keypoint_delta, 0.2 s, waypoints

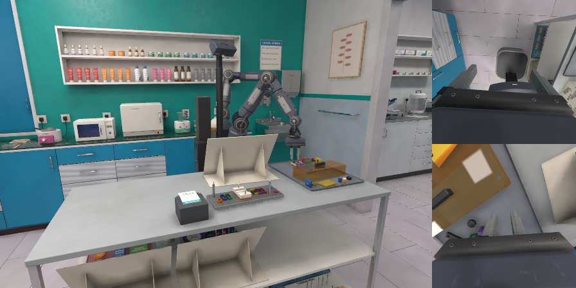R 480 430 1412, 1 99 -12, -100 2 9, 26. L 418 152 2080, 0 100 0, 26 0 -97, 110. Base. Camera 537, 0 23 97, 100 1 0

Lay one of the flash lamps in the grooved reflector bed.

R513503557502500505502500493 L500500500500500500500500500 B500500500
